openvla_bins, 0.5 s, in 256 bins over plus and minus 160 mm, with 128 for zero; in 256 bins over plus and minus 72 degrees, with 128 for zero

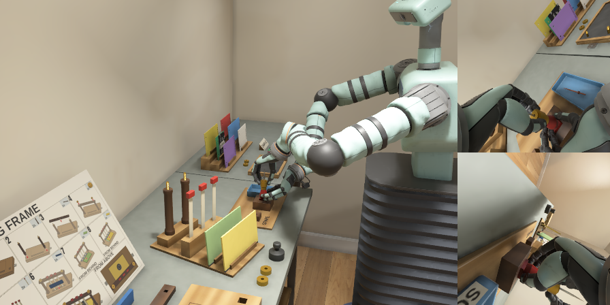R 125 146 1522, -88 41 24, -10 33 -94, 19, tips 13 22 105, 17 53 106, 3 53 107. L 120 96 1509, 0 95 32, 90 15 -42, 16, tips 14 -26 105, 17 -54 106, 4 -54 106. Base. Camera 695, 0 -94 -33

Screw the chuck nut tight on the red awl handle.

128 128 128 128 128 128 12 128 128 128 128 128 128 128 128 128 128 129 127 127 223 161 6 127 134 130 128 128 128 128 128 128 128 128 128
